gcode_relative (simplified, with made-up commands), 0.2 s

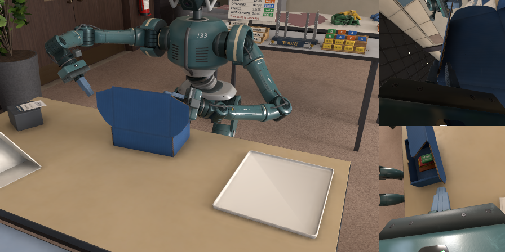R 555 -219 202, 0 61 -79, 100 0 1, 0. L 519 86 217, 55 -75 38, 57 0 -82, 18. Base. Camera 1596 650 709, -82 -36 -45, -40 92 -1

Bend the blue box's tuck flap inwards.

T2 G91 G1 X-5.5 Y-1.5 Z12.7 A-0.6 B17.2 C-0.3 S17.1
